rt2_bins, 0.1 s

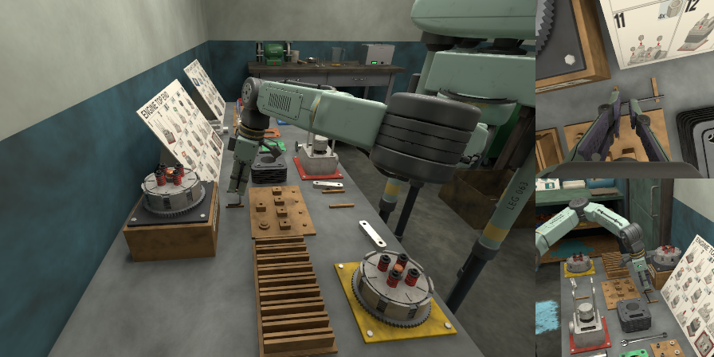R 569 -371 60, 20 -15 -97, -74 -67 -5, 13. Base. Camera 903 116 431, -58 -64 -51, -75 67 1

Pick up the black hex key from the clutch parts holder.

0 124 126 131 134 123 93 227 128 128 128
